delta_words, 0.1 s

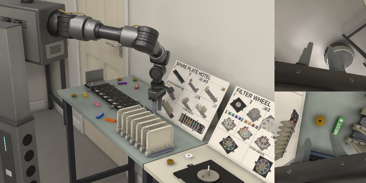R 101 880 1959, 0 100 0, -48 0 -88, 46. L -807 783 2753, 0 100 0, 92 0 -38, 36. Base. Camera 947, 0 37 93, 100 0 0

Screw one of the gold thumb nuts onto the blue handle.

R right 21 down 3 near 18 ccw 25 L right 0 B500500500
